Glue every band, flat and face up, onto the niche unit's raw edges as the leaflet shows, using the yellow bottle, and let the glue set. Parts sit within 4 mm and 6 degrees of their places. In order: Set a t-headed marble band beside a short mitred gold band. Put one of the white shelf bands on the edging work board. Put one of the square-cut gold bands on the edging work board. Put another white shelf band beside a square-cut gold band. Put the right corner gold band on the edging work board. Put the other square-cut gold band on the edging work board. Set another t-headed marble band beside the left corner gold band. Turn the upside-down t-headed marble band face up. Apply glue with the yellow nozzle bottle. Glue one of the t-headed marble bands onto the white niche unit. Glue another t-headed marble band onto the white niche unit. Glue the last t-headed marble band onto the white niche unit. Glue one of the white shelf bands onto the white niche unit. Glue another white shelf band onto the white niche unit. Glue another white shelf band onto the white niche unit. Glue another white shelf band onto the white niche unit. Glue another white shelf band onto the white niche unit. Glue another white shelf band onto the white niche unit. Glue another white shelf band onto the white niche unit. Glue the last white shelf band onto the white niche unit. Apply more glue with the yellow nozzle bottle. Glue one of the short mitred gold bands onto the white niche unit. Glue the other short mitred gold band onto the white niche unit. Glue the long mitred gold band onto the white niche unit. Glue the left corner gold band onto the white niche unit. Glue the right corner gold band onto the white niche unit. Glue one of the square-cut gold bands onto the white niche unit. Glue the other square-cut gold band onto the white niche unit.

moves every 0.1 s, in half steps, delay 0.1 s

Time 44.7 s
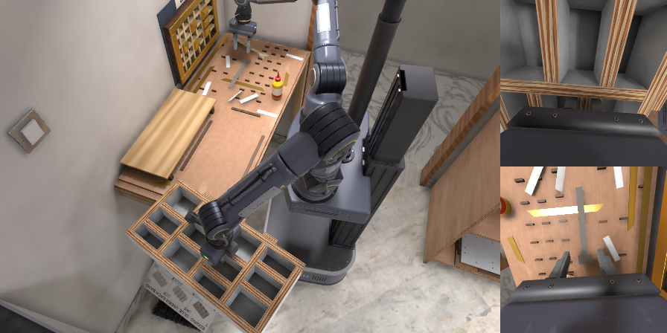C555 R488734574493598482407500537052e565661561 L478726332500600500560500580018e537622358

R526562560481500507500
R516568533487500505500
R509554515
R505530504499500502500
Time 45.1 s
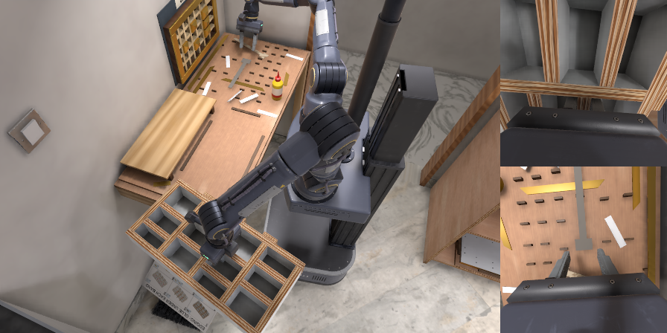C555 R493746588488594468407500537052e566676567 L478726332500600500560500580018e537622358

R502510501
hold
hold
R500516496
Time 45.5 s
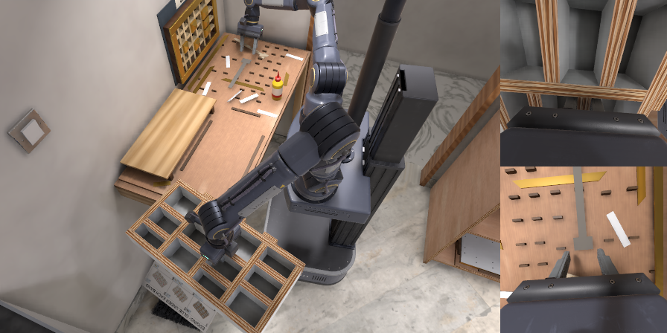C555 R493748588487594468407500537052e566676567 L478726332500600500560500580018e537622358

R496534489
R495540487
R495534487
R500524491
